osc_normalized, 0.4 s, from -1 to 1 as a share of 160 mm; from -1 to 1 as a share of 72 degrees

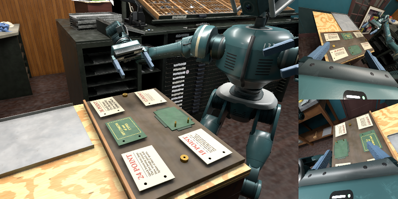R 439 -324 223, 33 76 -55, 88 -47 -12, 110. L 438 106 336, 37 -83 -42, -88 -45 13, 110. Base. Camera 1039 117 490, -74 -48 -47, -55 84 2

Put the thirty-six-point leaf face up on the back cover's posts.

[0.185, -0.020, -0.172, -0.057, 0.013, 0.038, -1.00, 0.000, 0.000, 0.000, 0.000, 0.000, 0.000, -1.00, 0.000, 0.000, 0.000]
